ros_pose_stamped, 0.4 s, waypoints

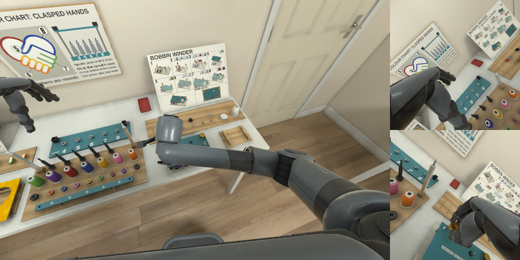R 504 81 104, -1 0 -100, 97 24 -1, 16, tips 17 31 123, 25 64 124, 6 63 124, -14 43 56. L 480 400 324, 0 1 -100, -100 -1 0, 96, tips 17 13 122, 29 -106 123, 6 -107 125, -18 -107 121. Base. Head -5 52. Camera 125 -6 645, 61 -5 -79, -9 -100 0
right_pose: {position: {x: 0.5037, y: 0.0813, z: 0.1036}, orientation: {x: -0.616, y: -0.788, z: 0.003, w: 0.001}}
right_gripper: {position: 0.0158}
right_thumb: {thumb_x: 0.0169, thumb_y: 0.0314, thumb_z: 0.1225}
right_index: {index_x: 0.0251, index_y: 0.0641, index_z: 0.1240}
right_middle: {middle_x: 0.0056, middle_y: 0.0632, middle_z: 0.1241}
right_ring: {ring_x: -0.0135, ring_y: 0.0425, ring_z: 0.0562}
left_pose: {position: {x: 0.4796, y: 0.3998, z: 0.3239}, orientation: {x: -0.709, y: 0.705, z: 0.003, w: 0.002}}
left_gripper: {position: 0.0960}
left_thumb: {thumb_x: 0.0169, thumb_y: 0.0126, thumb_z: 0.1220}
left_index: {index_x: 0.0291, index_y: -0.1060, index_z: 0.1235}
left_middle: {middle_x: 0.0056, middle_y: -0.1069, middle_z: 0.1246}
left_ring: {ring_x: -0.0180, ring_y: -0.1070, ring_z: 0.1210}
base: {forward: 0.0000, left: 0.0000, turn_left: 0.000}
head: {pan: -0.086, tilt: 0.906}

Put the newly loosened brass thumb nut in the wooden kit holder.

right_pose: {position: {x: 0.5940, y: 0.0927, z: 0.0802}, orientation: {x: -0.616, y: -0.788, z: 0.000, w: 0.000}}
right_gripper: {position: 0.0005}
right_thumb: {thumb_x: 0.0198, thumb_y: 0.0524, thumb_z: 0.1145}
right_index: {index_x: 0.0241, index_y: 0.0540, index_z: 0.1210}
right_middle: {middle_x: 0.0056, middle_y: 0.0522, middle_z: 0.1191}
right_ring: {ring_x: -0.0134, ring_y: 0.0426, ring_z: 0.0562}
left_pose: {position: {x: 0.4794, y: 0.3998, z: 0.3241}, orientation: {x: -0.709, y: 0.705, z: 0.003, w: 0.002}}
head: {pan: -0.088, tilt: 0.905}
